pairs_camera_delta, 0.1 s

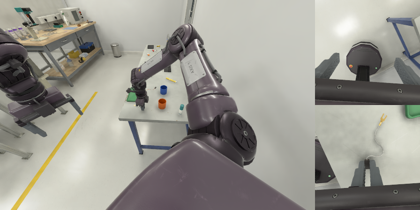R -106 23 774, -1 68 73, 20 -71 67, 9. L -346 60 383, 0 68 73, 65 -56 52, 110. Camera 606, 0 -68 -73

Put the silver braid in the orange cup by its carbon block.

R: position x=+0 y=-20 z=-21 rotation rx=-0.1 ry=+0.3 rz=-0.3 grip=-8 | L: position x=+0 y=+0 z=+0 rotation rx=+0.1 ry=+0.0 rz=+0.0
